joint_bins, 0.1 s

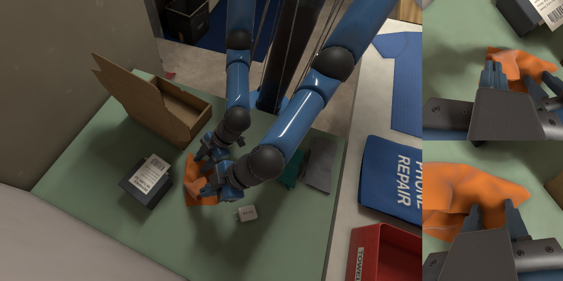R joints -22 29 67 -30 -77 60, 672 -90 21, 47 -33 -82, -58 -81 0, 38. L joints -11 51 41 29 -66 -50, 769 -17 106, 35 -51 -79, -82 -57 1, 2. Torso joints 643. Base. Camera 891 76 702, -41 -23 -88, -45 89 -2

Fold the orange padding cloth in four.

128 127 129 129 129 128 103 128 128 128 128 128 128 0 128 128 128 128
